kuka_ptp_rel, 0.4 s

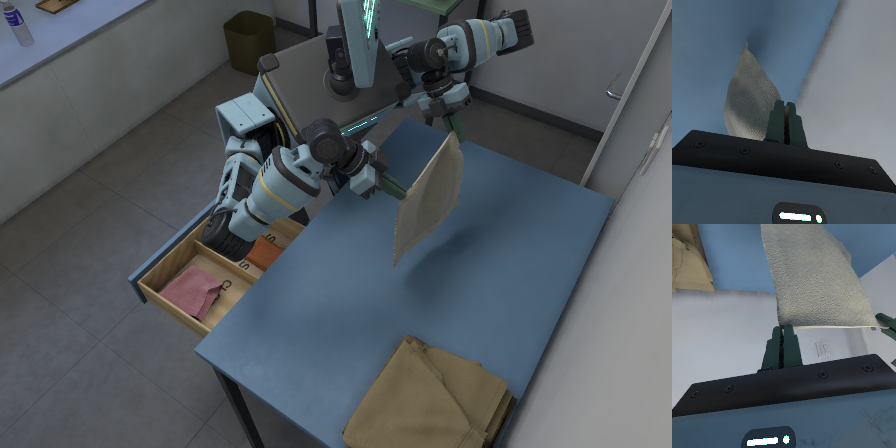R joints 125 40 -46 111 -90 87 -160, 516 -111 1136, 46 58 -67, -79 62 0, 3. L joints 161 34 -82 120 96 -102 18, 444 129 1114, 57 10 -81, 74 35 57, 3. Torso joints 307. Base. Camera 1080 -635 1962, -53 34 -77, 56 83 -3

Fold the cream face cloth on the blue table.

R: GRIP(1.6)
L: GRIP(2.4)
